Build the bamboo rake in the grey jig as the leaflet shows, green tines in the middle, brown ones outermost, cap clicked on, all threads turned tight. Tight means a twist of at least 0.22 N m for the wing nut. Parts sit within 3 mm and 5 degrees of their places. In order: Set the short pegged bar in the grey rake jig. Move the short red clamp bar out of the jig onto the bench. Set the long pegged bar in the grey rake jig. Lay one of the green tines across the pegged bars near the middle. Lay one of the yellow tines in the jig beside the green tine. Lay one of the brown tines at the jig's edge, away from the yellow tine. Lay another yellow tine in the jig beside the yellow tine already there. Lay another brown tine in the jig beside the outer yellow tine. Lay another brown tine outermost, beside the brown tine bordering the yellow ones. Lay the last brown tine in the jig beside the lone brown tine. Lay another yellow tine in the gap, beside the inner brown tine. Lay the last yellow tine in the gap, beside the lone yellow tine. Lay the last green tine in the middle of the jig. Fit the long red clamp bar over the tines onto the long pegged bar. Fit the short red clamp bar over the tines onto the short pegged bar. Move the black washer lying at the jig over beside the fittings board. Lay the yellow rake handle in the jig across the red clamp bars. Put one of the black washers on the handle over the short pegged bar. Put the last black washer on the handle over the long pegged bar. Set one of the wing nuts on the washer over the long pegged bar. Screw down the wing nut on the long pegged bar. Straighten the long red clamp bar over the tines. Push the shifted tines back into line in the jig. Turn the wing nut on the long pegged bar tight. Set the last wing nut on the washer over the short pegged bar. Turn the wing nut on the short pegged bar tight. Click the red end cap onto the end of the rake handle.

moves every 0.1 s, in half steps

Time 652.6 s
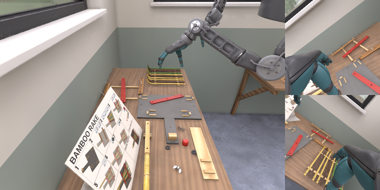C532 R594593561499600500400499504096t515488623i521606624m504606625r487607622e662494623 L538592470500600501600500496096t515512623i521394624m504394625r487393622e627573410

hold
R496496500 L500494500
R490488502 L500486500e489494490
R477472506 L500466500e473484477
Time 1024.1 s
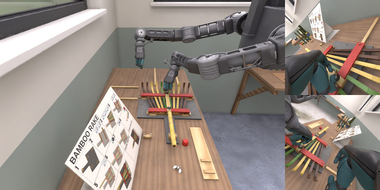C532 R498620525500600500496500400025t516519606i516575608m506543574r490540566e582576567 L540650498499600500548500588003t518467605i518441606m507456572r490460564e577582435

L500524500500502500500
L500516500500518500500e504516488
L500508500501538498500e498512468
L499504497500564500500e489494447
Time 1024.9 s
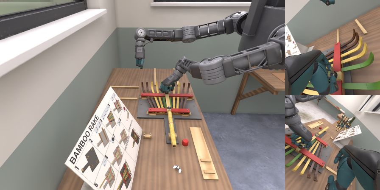C532 R498621525500600500496500400025t516519606i516575608m506543574r490540566e582576567 L540654498500600500596500528008t518469606i518437608m506456574r490460566e574578418

L498500499503608499500e493456418
L497500501502608501500
L497500501500608500500t500500501e498452443
L497500501501604498500i500501500e496442460
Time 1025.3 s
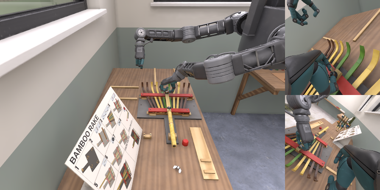C532 R498621525500600500496500400025t516519606i516575608m506543574r490540566e582576567 L540654498500600500588500453008t518469606i518437608m506456574r490460566e573569403

L499500502501598498500
L499500502503578499500e489432508
L499500502503554499500t499499500
L499500502501538498500e491452531
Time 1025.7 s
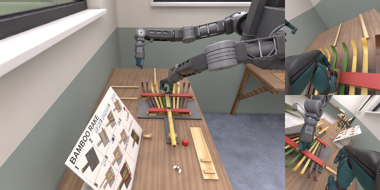C532 R498620525500600500496500400025t516519606i516575608m506543574r490540566e582576567 L539654498500600500550500413008t518469607i518437608m506456574r490460566e571556403

L499500502501534498500e494470524
L499500502500532500500t499500499e498488513
L499500502500532500500e503524490
L499500502500538500500
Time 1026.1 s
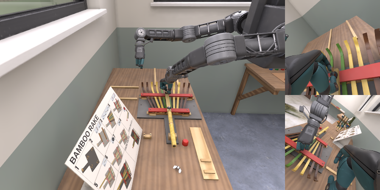C532 R498620525500600500496500400025t516519606i516575608m506543574r490540566e582575567 L539654498500600500529500404008t518470607i518437608m506456574r490460566e570554406

L499500502500546500500t499499499i500501499e516592463
L499498502502552501500e522600475
L499500502502554501500e521590495
L499498502502566501500e519582521
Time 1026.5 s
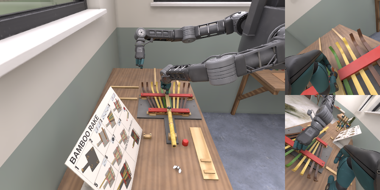C532 R498620525500600500496500400025t516519606i516575608m506543574r490540566e582576567 L539654498500600500495500400008t518469606i518437608m506456574r490460566e574572401

L499500502500586500500t499499500
L499500502500602500500
L500500504499608502500t499499500
L501500503500606500500
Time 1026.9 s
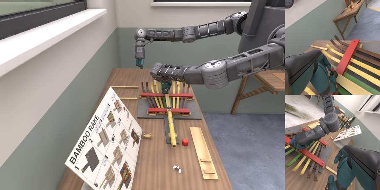C532 R498620525500600500496500400025t516519606i516575608m506543574r490540566e582576567 L539654499500600500435501424007t517469606i518437608m506456574r490460566e575581417

L501500503500602500500
L501500503499590502500i500501500
L502500501499570502500
L502498501497546501500i500501500
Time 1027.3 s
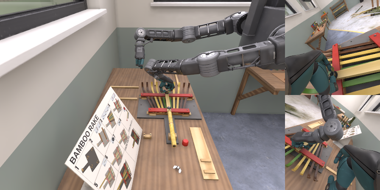C532 R498620525500600500496500400025t516519606i516575608m506543574r490540566e582576567 L540654499501600501403501476007t517469606i518437608m506456574r490460566e578579441

L500498500496522503500
L498500499498508504500t500499499
hold
hold
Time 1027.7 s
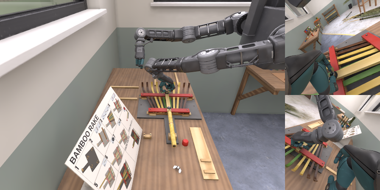C532 R498620525500600500496500400025t516519606i516575608m506543574r490540566e582576567 L540654499501600501401501486007t517469606i518437608m506456574r490460566e579579446

L497496501497478501500i500500501
L497490501497454501500i500499500
L497484496500426500500i500500499
L497480496500406500500i500500499
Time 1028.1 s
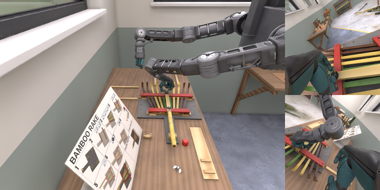C532 R498620525500600500496500400025t516519606i516575608m506543574r490540566e582576567 L539652499500600500409500458007t517468606i518437608m506456574r490460566e576580433

L497480496500392500500t500501501
L499484497500390500500e505502366
L501490498502396501500
L501494498502404501500
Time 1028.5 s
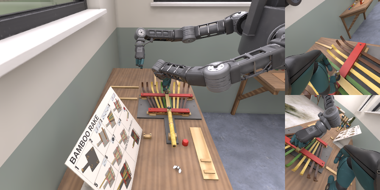C532 R498620525500600500496500400025t516519606i516575608m506543574r490540566e582576567 L539649498500600499462499408008t517469607i518437607m506456574r490460566e576581406

L501498498503412499500
L500500500503418499500e514496446
L501502498501424498500e522524462
L504502500500424500500e535556475
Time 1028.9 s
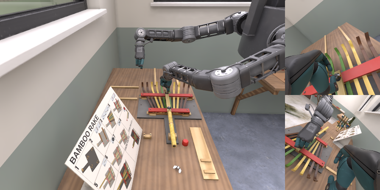C532 R498620525500600500496500400025t516519606i516575608m506543574r490540566e582576567 L539649498501600500519500402008t517469607i518437607m506456574r490460566e579581394

L502500501500418500500e548584489
L500500500500414500500e553592507
L499502497500404500500
L499500497499394502500
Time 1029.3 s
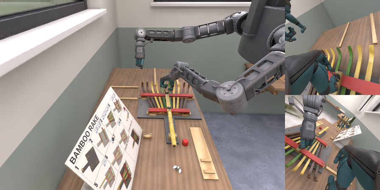C532 R498621525500600500496500400025t516519606i516575608m506543574r490540566e582576567 L540649498501600501572500430008t517469607i518437607m506456574r490460566e588598394

L498500499497388501500
L502500501497388501500
L502506501497388501500e506530595
L502512501497388501500
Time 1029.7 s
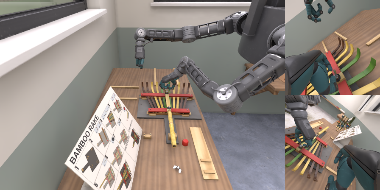C532 R498621525500600500496500400025t516519606i516575608m506543574r490540566e582576567 L540649498501600502600499501008t517469607i518437607m506456574r490460566e592607409

L502518501497404501500e507514596
L504524502498428499500
L503520499496458498500
L501514498e512510524
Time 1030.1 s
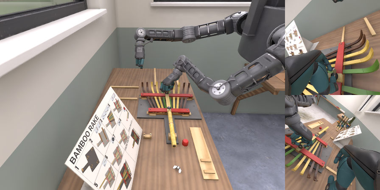C532 R498620525500600500496500400025t516519606i516575608m506543574r490540566e582576567 L540653498500600501586499552008t517469607i518437607m506456574r490460566e594610424

L501508498498510499500
L500506500500534500500
L499502497500558500500
L497500496500578500500
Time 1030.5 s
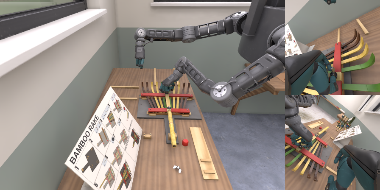C532 R498620525500600500496500400025t516519606i516575608m506543574r490540566e582576567 L540654498500600501594500533008t517469607i518437607m506456574r490460566e595611419

L498500499500592500500e485476410
L498500499502600501500
L498500499502604501500
L498500499501604498500
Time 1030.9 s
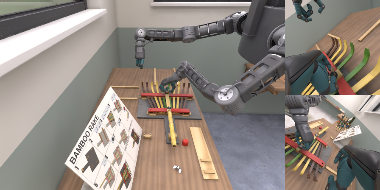C532 R498620525500600500496500400025t516519606i516575608m506543574r490540566e582576567 L539654498500600500594500466008t518469607i518437607m506456574r490460566e592605402

L497500501501600498500i500501501e474446446
L497498501503596499500t499499499
L498500499503590499500
L497500501503584499500
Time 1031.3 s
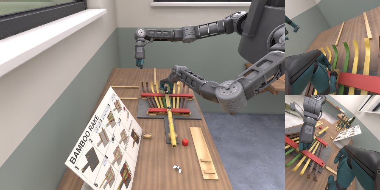C532 R498620525500600500496500400025t516519606i516575608m506543574r490540566e582576567 L539654498500600500552500414008t518469606i518437609m506456574r490460566e586595394

L497500501501582498500i500501499
L497498501501582498500
L499498502501584498500
L498498504500588500500t498500500
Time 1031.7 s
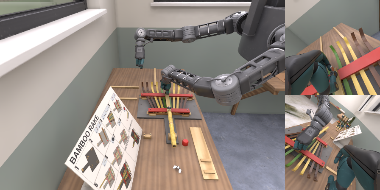C532 R498621525500600500496500400025t516519606i516575608m506543574r490540566e582576567 L539654498500600500497500400007t518469606i518437608m506456574r490460566e582590399

L500500504500596500500
L500500504501602498500
L501498503501606498500i500502499
L501498503500604500500
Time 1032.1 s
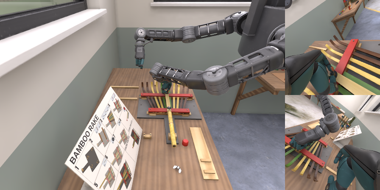C532 R498620525500600500496500400025t516519606i516575608m506543574r490540566e582576567 L539654499500600501433500426007t517469606i518437608m506456574r490460566e578588418

L503500504500598500500t499500501e494458631
L502498501498586499500
L500498500498568499500
L502498501497544501500
